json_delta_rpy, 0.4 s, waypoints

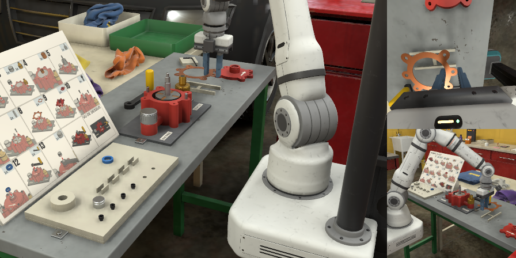R 419 -353 55, 0 0 -100, -100 0 0, 29. Camera -94 989 558, 35 -83 -44, -92 -40 1

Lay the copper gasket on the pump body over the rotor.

{"arm": {"position": {"x": -7.8, "y": 142.6, "z": 81.5}, "rotation": {"roll": 0.1, "pitch": 0.0, "yaw": 0.0}, "grip": 0.00}}
